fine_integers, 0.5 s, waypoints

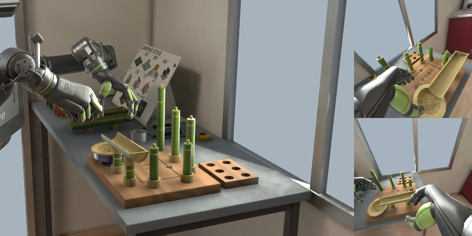R 384 -257 246, -4 64 -77, 100 6 0, 34, tips 15 22 125, 24 71 126, 6 71 126, -10 40 66, -21 39 59. L 418 29 169, 2 -37 -93, -100 -8 1, 71, tips 14 -4 125, 21 -90 126, 4 -89 125, -13 -90 121, -28 -91 109. Base. Camera 699 -1471 582, -6 96 -27, 100 7 2
38381,-25733,24567,-17589,-18664,-6360,3372,1480,2216,12458,2407,7053,12558,646,7122,12550,-1002,4018,6584,-2107,3947,5931,41774,2939,16887,21003,-19293,3943,7096,1446,-360,12475,2106,-8965,12576,373,-8946,12530,-1258,-8998,12129,-2759,-9057,10875,0,0,0

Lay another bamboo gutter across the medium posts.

38310,-25658,24623,-17595,-18669,-6352,3371,1466,2204,12454,2411,7059,12557,594,7131,12544,-1006,4025,6560,-2154,3946,5921,36205,19593,15722,16400,-25472,717,7207,1451,-369,12477,2100,-9058,12556,377,-8964,12532,-1254,-9016,12128,-2712,-9131,10862,6,-10,2
